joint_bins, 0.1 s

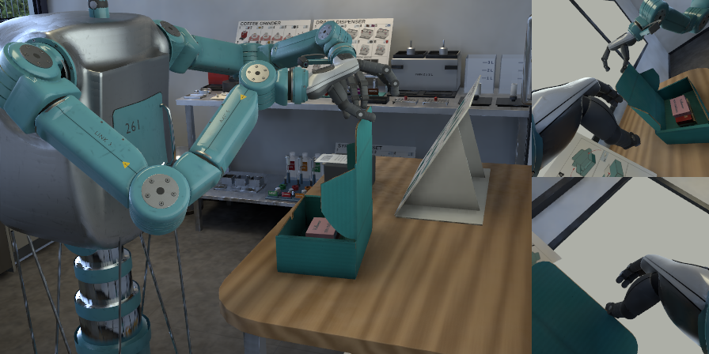R joints 55 8 -50 107 -15 -63 48, 608 31 314, 74 22 -64, 61 18 77, 45, tips 15 19 124, 21 79 125, 4 79 125. L joints 57 65 -39 101 114 -55 -41, 519 250 258, 21 -37 -91, -45 79 -42, 73, tips 15 -3 125, 21 -91 125, 4 -91 125. Torso joints 301. Base. Camera 759 -1071 539, -31 90 -31, 95 31 -5

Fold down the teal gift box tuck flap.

123 129 126 136 124 123 128 134 128 128 128 128 128 128 128 128 128 128 128 128 128 128 128 128 193 128 128 128 128 128 128 128 128 128 128 128 128 128
